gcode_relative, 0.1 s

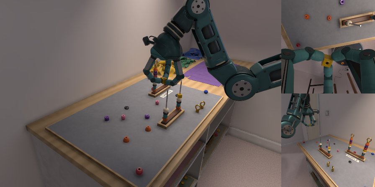R 592 -104 250, 1 -6 -100, -98 -22 0, 18, tips 0 -17 135, 14 8 136, -16 9 136. Base. Camera 671 505 510, -1 -90 -44, -100 0 2

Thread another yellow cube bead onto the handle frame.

G91 G1 X-5.2 Y-19.3 Z-5.8 A0.0 B0.0 C-2.4 S2.6
